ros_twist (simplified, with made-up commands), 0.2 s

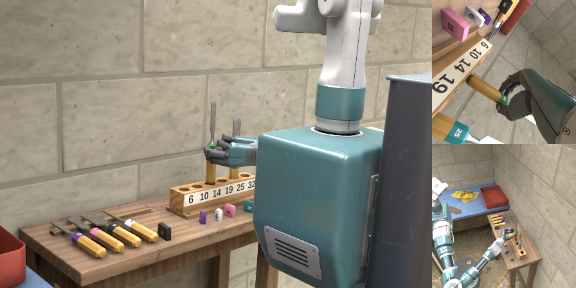R 557 -218 151, 100 4 0, -4 100 -2, 19, tips 15 31 124, 23 65 125, 6 65 125, -10 43 56, -22 42 51. Base. Camera -448 724 502, 71 -67 -24, -68 -74 5

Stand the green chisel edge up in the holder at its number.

twist: {linear: {x: 0.000, y: 0.002, z: -0.102}, angular: {x: -0.02, y: -0.01, z: -0.01}}
gripper: {position: 0.004}
thumb: {thumb_x: 0.000, thumb_y: 0.000, thumb_z: 0.000}
index: {index_x: 0.000, index_y: 0.000, index_z: 0.000}
middle: {middle_x: 0.000, middle_y: 0.000, middle_z: 0.000}
ring: {ring_x: 0.000, ring_y: 0.000, ring_z: 0.000}
little: {little_x: 0.000, little_y: 0.000, little_z: 0.000}
cmd_vel: {linear: {x: 0.000, y: 0.000}, angular: {z: 0.00}}
